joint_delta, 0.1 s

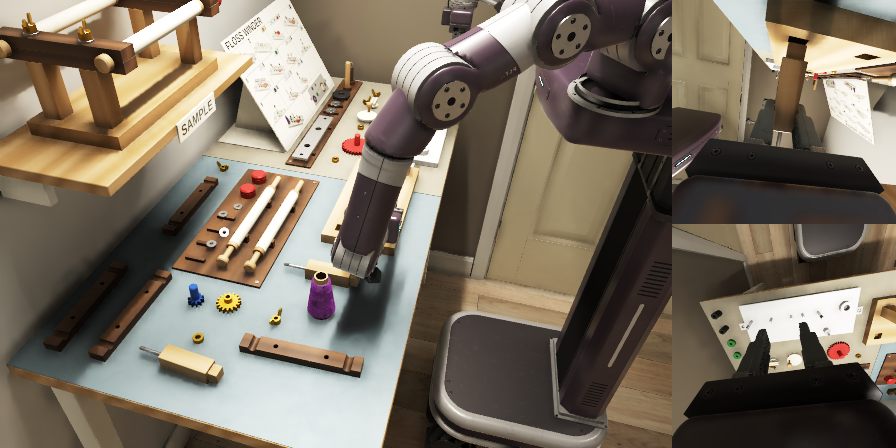R joints 27 28 18 126 -3 8 -24, 313 -317 199, -1 0 -100, -1 100 0, 42. L joints 34 84 16 66 -128 -83 11, 391 201 102, -2 -97 -26, 100 -2 -1, 27. Torso joints 826. Base. Camera 278 1011 700, 19 -76 -63, -97 -25 1

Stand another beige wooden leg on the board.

L500510498491500500500473
